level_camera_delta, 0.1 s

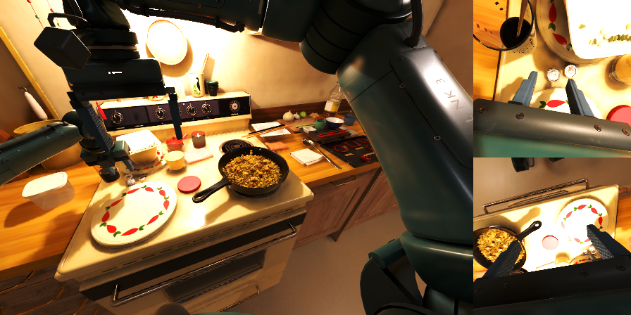R -169 131 260, 0 100 0, -94 0 -34, 110. L -411 353 446, -12 94 32, 94 0 35, 48. Base. Head -20 34. Camera 435, 0 56 83, 100 0 0

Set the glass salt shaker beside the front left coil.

R500500500 L504525504500500500500 B500500500
